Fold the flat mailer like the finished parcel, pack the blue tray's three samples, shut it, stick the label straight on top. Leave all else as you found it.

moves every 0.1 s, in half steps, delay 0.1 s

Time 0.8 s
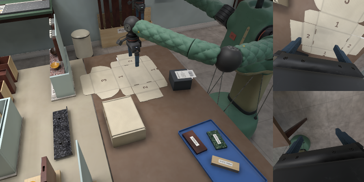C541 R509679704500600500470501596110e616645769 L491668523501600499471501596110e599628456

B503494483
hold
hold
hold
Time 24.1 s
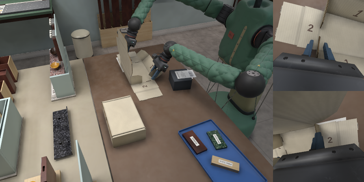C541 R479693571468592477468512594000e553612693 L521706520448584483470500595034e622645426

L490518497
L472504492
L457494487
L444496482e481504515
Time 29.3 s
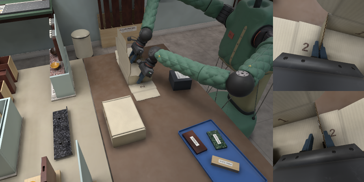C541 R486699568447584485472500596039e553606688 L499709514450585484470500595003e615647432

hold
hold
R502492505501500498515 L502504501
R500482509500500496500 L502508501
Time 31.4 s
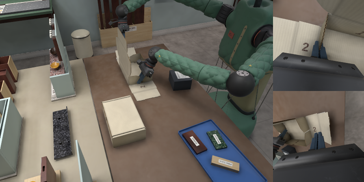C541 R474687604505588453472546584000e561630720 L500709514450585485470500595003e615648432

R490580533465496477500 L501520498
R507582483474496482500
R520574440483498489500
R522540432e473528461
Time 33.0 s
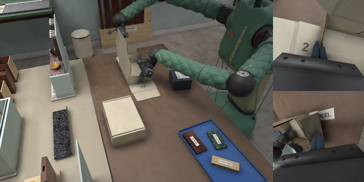C541 R477694591516583447476555580000e555633712 L500709514450585485470499596002e615648432

L501514498
R502496496 L503508499
R504492493504500502500 L503500499
R504484488508498502500 L502496501
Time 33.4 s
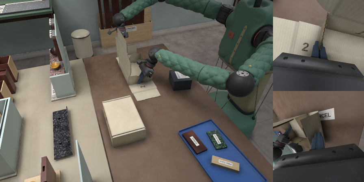C541 R477694590516584448476555580000e555632711 L500709514450585484470500595002e615648432

R507478481512498504500 L502494501
R511476479512500504500
R510482485 L504494500
R505492494502500501500
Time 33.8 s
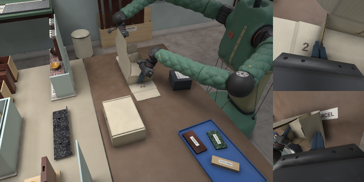C541 R478691587514588454474548584000e554628708 L500708514449585485470499595002e615647432

hold
hold
R504492493503504515514
R505488487508508529530e506470497
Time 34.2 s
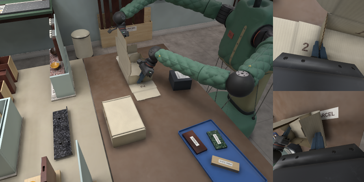C541 R478691587510588455473546584000e555627708 L500708514450585484470500595002e615647432

R508486484510508537500
R507488483510508537534
R505490482508508536500
R505492482507508533500
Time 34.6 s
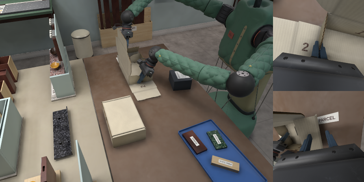C541 R479688583483590461468532589046e558617709 L500708514450585484470500595002e615647432

R506496489503504520500e498480483
Re494496486
hold
hold
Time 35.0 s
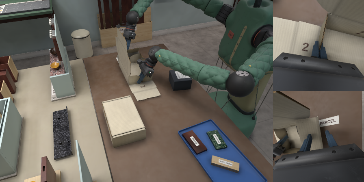C541 R479688582475589463467528590046e559613709 L500708514450585484470500595002e615647432

hold
R506494485501502512512
R510490472502504522516
R513488462506504523500
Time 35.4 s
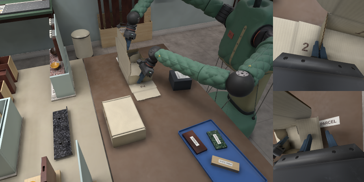C541 R480688579468587463466526591061e559611707 L500708514450585484470500595002e615647432

R515492458507504522500 L503498499
R516502456504504513500e482484448 L500504500
R516514456e478498448 L500510500
R513526462e477510454 L500516500
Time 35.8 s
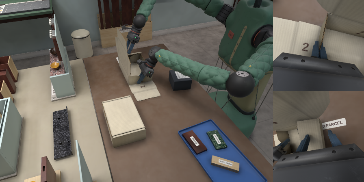C541 R483688570458584467466519592062e558606699 L500709514450585484470500595002e615648432

R510538472500500500494e476520460 L500522500
R506548485506502501500e477520461
R504554497512502502487
R501554503516504504500e477528466
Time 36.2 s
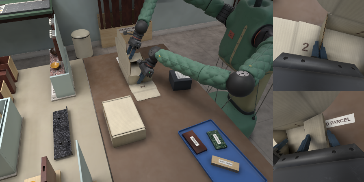C541 R484697567456585471467515593049e555607693 L500709514450585485470500595002e615648432

R501554507520504506495e474540468
R499542511520506506500e478530468
R499538511518506505492e483518464
R496518516e491508482
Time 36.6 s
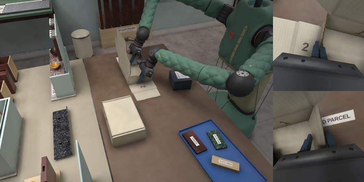C541 R484707568452586484471501596036e551611687 L500709514450585485470500595002e615648432

R496504521504500500489
R493498526
R493494521499500502494
R494492515499500502500
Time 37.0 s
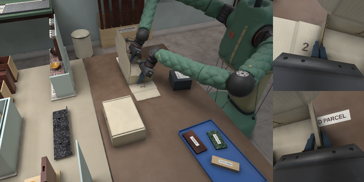C541 R483707571452587486471500596021e552611689 L500709514450585485470500595003e614648432

R496492512501500503479
R499494502
R500496496
R501498494
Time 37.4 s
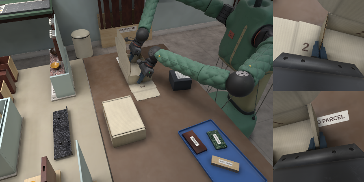C541 R483707572452587486470500595008e552611689 L500709514450585485470500595002e614648432

hold
R502496496
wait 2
L502516496499500502528
L504502497
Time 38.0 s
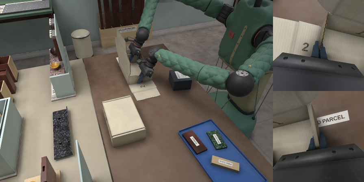C541 R483707572452586486470499595008e552611689 L500709514450585485470500595004e614648432

L520462501e503484499
R504496497500502500500 L535414507501500498500e510470494
L532388503515502476500e504492497
L523398494527506453500e492502507
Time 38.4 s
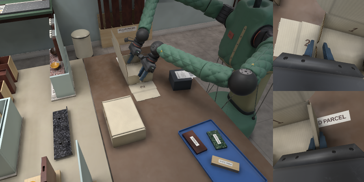C541 R483707571452586486471499596008e552611689 L505695515457589488471498596030e617644431

L519428465521506464500
L521454439510504485500
R502500501 L524470424
R502502501500500500500 L523474417504500500470
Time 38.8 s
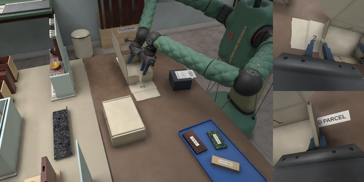C541 R483707571452586485471500596008e552611689 L509683504472596499473493596030e623642426

R501502503493500496500 L517496403528502494500e557532455
R501500503485500494500e496524516 L511520384553506485500
R498500504480500494500 L517542376566510482500
R499500502480500494500 L524556393566510485500
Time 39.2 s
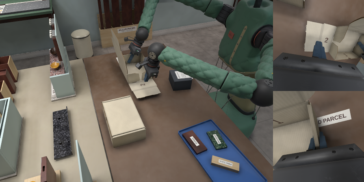C541 R483707572454586478471509595008e552614694 L512686481481593531475465590000e638652415

R500500504487500495500 L516586448559506495500
L498604508548502507500
L487580552531500510500e492574511
R501500503 L485540564518500505500e475540518
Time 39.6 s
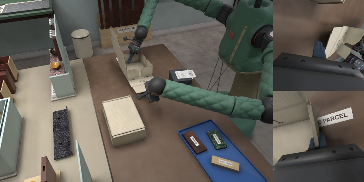C541 R483707572456586473471515594008e553616698 L512705477482576563478435573000e645671412

R502500501504500502500 L485512562508500502500
R502500501510500503500 L488500548
R503502499513502505500 L491484534
R504502497514500503500e488490458 L494472529
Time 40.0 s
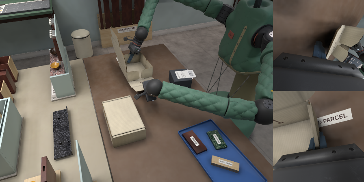C541 R483707572454586478471508595008e552614694 L510706488481573565479432570000e641673414

R504502497514500503500 L494460529492500498500
R503504499512500502500 L494454529484500496500
R502506501508500502500 L493448530478500500500
R501510503 L492450532472498501516
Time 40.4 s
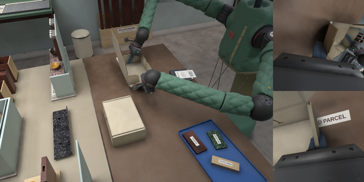C541 R483707571452586485471500596008e552611690 L508698493482579558478439576000e636666417

L491452534466494509500e466444518
L490460531462490516538
L491468529461490523500
L490478531464490526524
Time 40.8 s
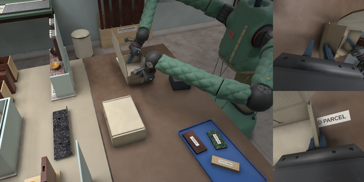C541 R483707571452586485470500596008e552611689 L506690500470589533478460589038e631654419

L489482535467490528500
L489486539468490526506
L488490544474492525500e466476525
L488496548481494519500
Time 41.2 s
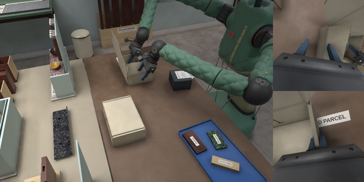C541 R483707571452586485470500596008e552612690 L503687507451586510478477595061e627647422

R502510501 L487504552490498511500
L487514552496500503500
L488530544
L493540530501500498495
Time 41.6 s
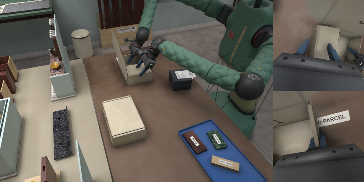C541 R483707571452586486471500596008e552611689 L500690517446584504477481595062e620648427

L498548517496498498500
L503552504490498497487e480514517
L505560498483496493500
L504566497481496490494
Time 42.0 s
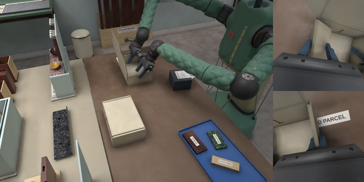C541 R483707571452587486471500596008e552612689 L500700519448585497475488596049e617649430

L503550495481496493500
L505540494485496494490
L507520486491496495490
L508510484497498496491
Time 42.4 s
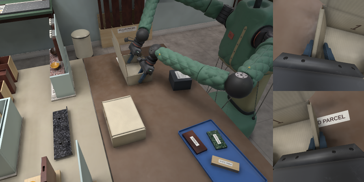C541 R483707571452586486471500596008e552612689 L501707517452586486472500596034e614650433

L507502479
L506498480502502501492
L505496482501502503494
L504496488499500502490
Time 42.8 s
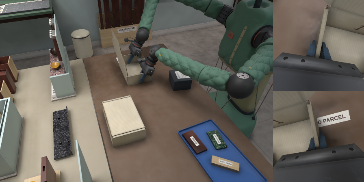C541 R483707571452587486471500596008e552612689 L502707515452587487472499596019e616650431

L501498498499500502481
L499500506
L498500508500500500500e487498511
Le487498511
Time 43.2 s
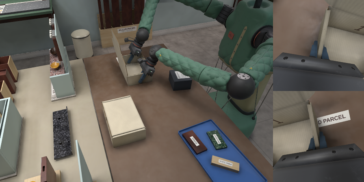C541 R483707571452587486471499596008e552612689 L502707514452587486471500596009e615649431

hold
hold
hold
R498504508500500500510 L503502495500502500510
R494500515500502500504 L504502484500502500504
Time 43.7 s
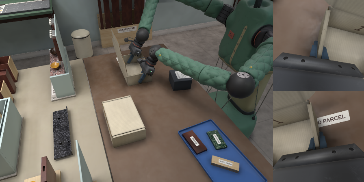C541 R483707571452587486471499596008e552611689 L502707514452587486471500596009e615649431

R493500517 L505504482
R495502509 L504506488
R494510511 L504514488
R494520512 L504524488
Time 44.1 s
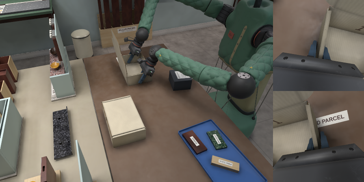C541 R483707572452587486472500596015e552612690 L502707514452587486472500596015e616649431

R494528512e490518488 L505540487
R495534513 L503550486
R494534512 L503550486
R494534512
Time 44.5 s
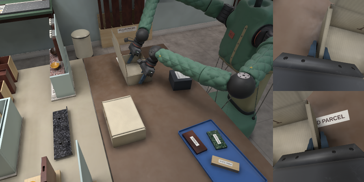C541 R483708572452587486471500596015e551612688 L502708514454588486472500596015e615650432

R494536512 L498536486
R492540511 L498530486
R492540511 L498528486
R493540510499502506513 L498528486498500508513
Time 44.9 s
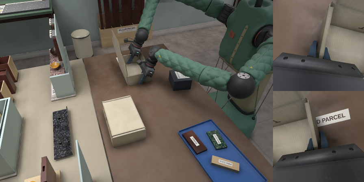C541 R483709572454588486471500596014e551613688 L502709514455588487472500596015e615651432

R494538503 L497528494
R496532495 L495524502
R495502493 L494498503497502510500e500498500
R494470495 L495476502
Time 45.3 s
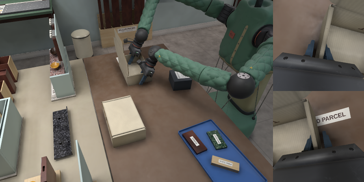C541 R483709572456589486472501596028e551613688 L502708514455589487472499596028e615650432

R496466495 L496472500
hold
hold
R505490503501500503500
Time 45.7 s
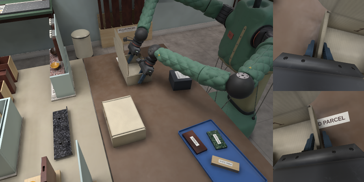C541 R482705571452587486472500596028e552611689 L501705514452587486472500596028e616648431

hold
hold
hold
hold
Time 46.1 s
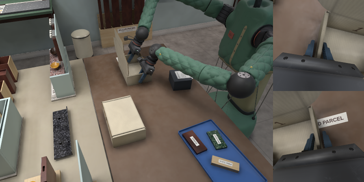C541 R482704571452587487472499596028e552610689 L501705514452586486472500596028e616648431

R504498500 L504496500
R504498502e494504486 L504494500
hold
L502498501
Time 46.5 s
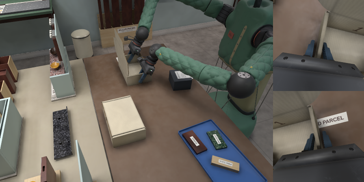C541 R483704572452587487472499596028e552609689 L501704514452586486472500596028e616648431

hold
hold
R518468505 L518468505
R532436508499500497500 L531438510502500496500
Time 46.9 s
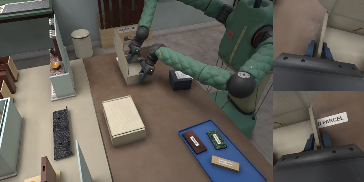C541 R484703572452587487472499596028e553609690 L502703514452587486472500596028e616647431

R531414510501500480500e511476508 L532416508509500482500e500468504
R523414512505496464472e506484497 L526414498516500470500e495466506
R507422526508482468500e506498510 L523424456512500477500e517476484
R494438546508470480500e506512528 L529444409e550490461
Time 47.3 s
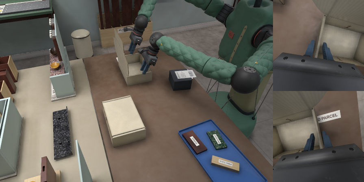C541 R488685575469594487467502594019e557603695 L509686512465593493472497596028e620639429

R490452567508466484500e508518540 L533462384501500498500e568500448
R492464575507466486500e508522540 L537476382e572508449
R491474581509466487500e507526538 L540486381e573514450
R489476585509466487500e507526535 L546492377499500497530e580516451
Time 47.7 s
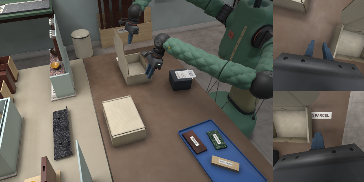C541 R486677591483598487444501583000e561606706 L516680486466594494472496596028e637639416

R489478585509466487500e505524530 L553496381499504497500e580516454
R491480579508468489500e502520522 L560498385500508496500e584516460
R495486549505478491500e499514506 L567500386499514493500e581516461
L570502392497520489500e574514471
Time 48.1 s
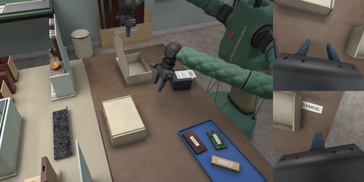C541 R483674606494599489428503569000e563609713 L528680461469595495478497597058e658642406

R502498501 L571504390498522487500e572514474
L573506391498522487500e570514478
L573504396498522487500e567516481
L574504397498522487500e567514483
